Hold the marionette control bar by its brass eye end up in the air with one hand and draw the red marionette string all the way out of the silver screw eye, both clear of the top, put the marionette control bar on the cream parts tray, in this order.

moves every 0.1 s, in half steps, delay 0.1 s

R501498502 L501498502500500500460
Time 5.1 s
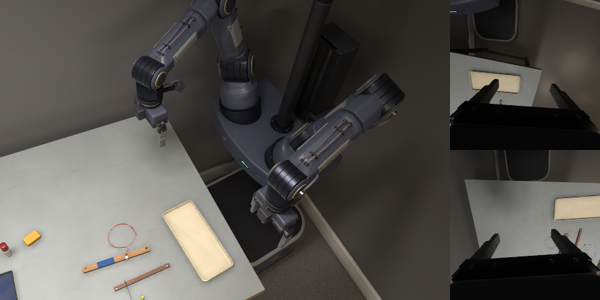C552 R473750452500600500557500418110e514677517 L557755381500600500557500418110e613675432

L492504503498500501460
L476512504498502504460
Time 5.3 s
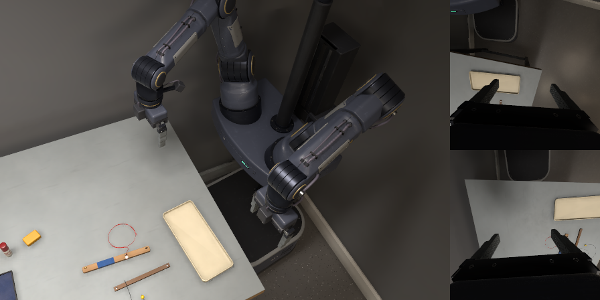C552 R473750452500600500557500418110e513677517 L556755381500600500557500418110e613675431

L450524505496504508500
L426538505495506511460
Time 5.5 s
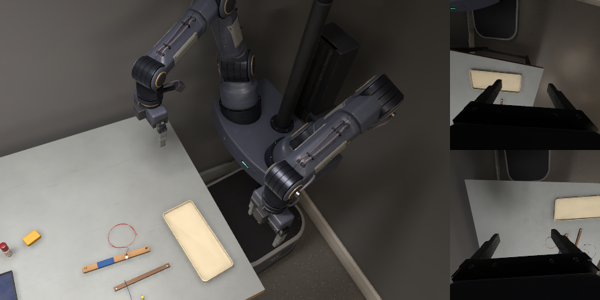C552 R473750452500600500557500418110e513677517 L552758381497600499556501417083e611676430

L407548506492506513467
L398554507491506516500
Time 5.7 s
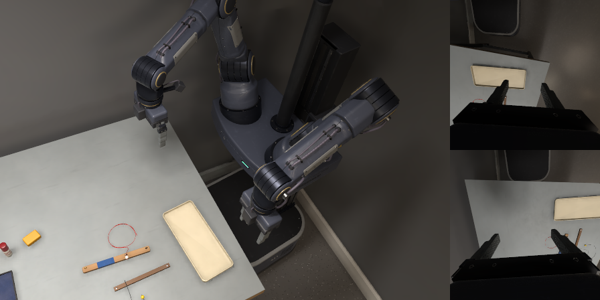C552 R473750451500600500557500418110e513677517 L542763381493600497554501416055e606676425

L395554506491508516500
L394554507491508516500
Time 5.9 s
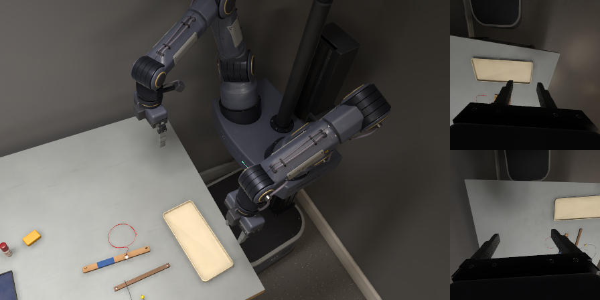C552 R473750452500600500557500418110e513677517 L531769382488599494552501414050e600678421

L395552506491508516500
L394552507490508517500
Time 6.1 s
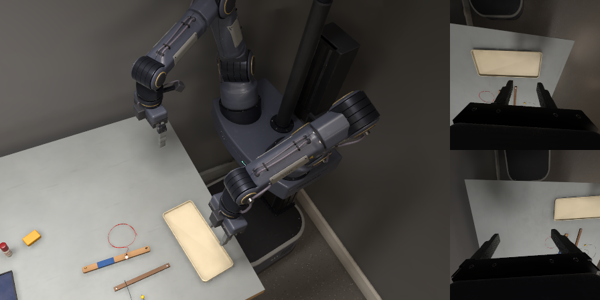C552 R473750452500600500557500418110e514677517 L520775382483598492549501413050e593680417

L392554506490508517500
L392552506491506516500
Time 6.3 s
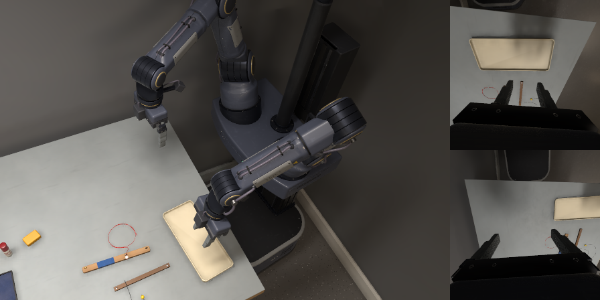C552 R473750452500600500557500418110e514677517 L508781383477597489547501412050e584682413

L395552506491506516500
L395552506491508518500
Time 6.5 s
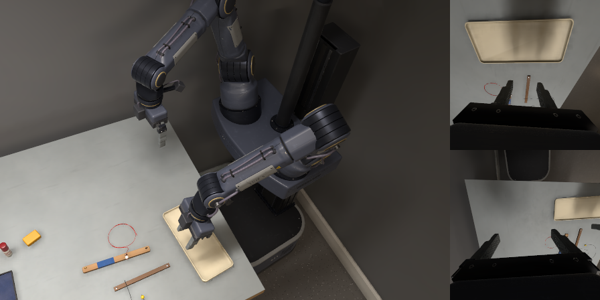C552 R473750452500600500557500418110e514677517 L497787383472595487545501411050e575686411

L401546504491508516500
L407542506491506516500
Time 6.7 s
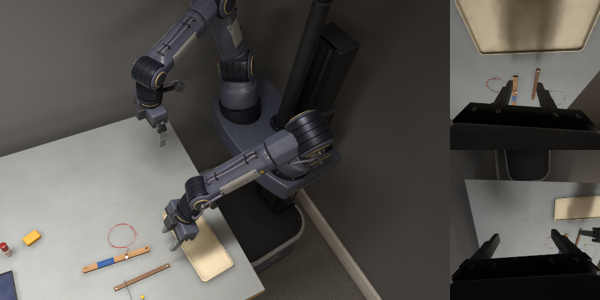C552 R473750452500600500557500418110e514677517 L486792384466593485542501409050e567690409

L424534506493504512500
L451524502496504508500
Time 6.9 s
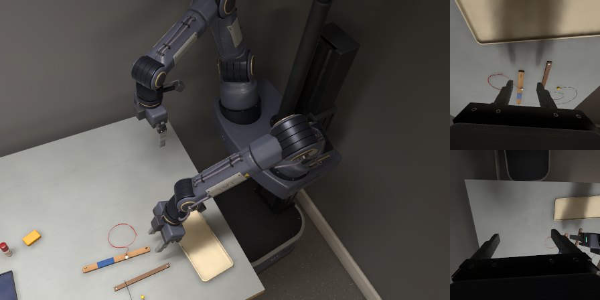C552 R473750452500600500557500418110e514677517 L477796384462591484540500408050e560694409

L474514501496502505500
L490506500
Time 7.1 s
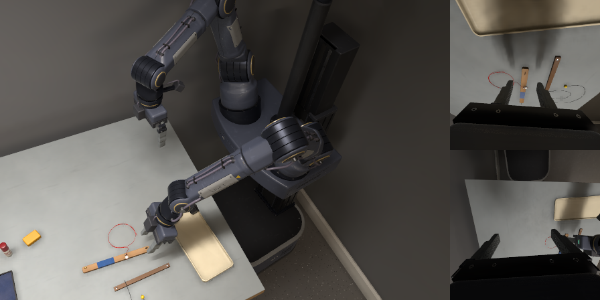C552 R473750452500600500557500418110e514677517 L474798384460590483539500408050e557696409

L497500499
hold
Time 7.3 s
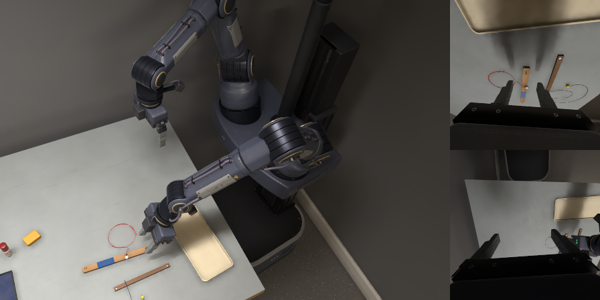C552 R473750452500600500557500418110e514677517 L474798384460590483539500408050e557696409

hold
L501498502
hold
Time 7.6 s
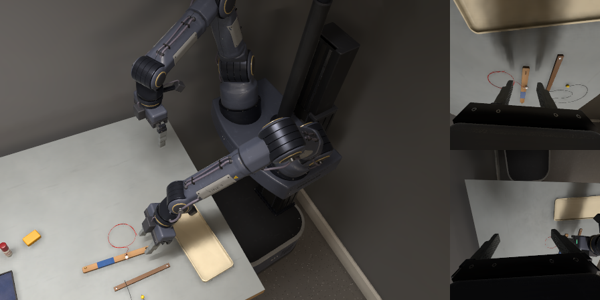C552 R473750452500600500557500418110e514677517 L474799384460590482540500408050e556696409

hold
hold
L502496503
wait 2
